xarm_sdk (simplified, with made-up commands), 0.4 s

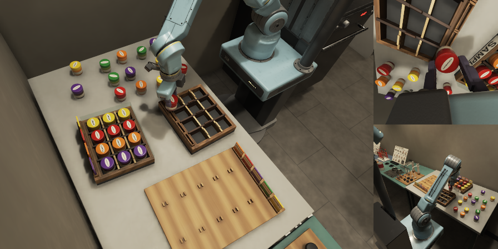R 567 91 129, -9 12 -99, 81 59 0, 41. Base. Camera 914 581 861, -36 -41 -84, -83 55 9
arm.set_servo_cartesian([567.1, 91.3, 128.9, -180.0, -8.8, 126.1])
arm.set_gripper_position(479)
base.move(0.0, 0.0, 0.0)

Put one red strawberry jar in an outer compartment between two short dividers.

arm.set_servo_cartesian([533.7, 111.4, 117.4, -180.2, -9.9, 133.2])
arm.set_gripper_position(364)
base.move(0.0, -0.1, 0.0)
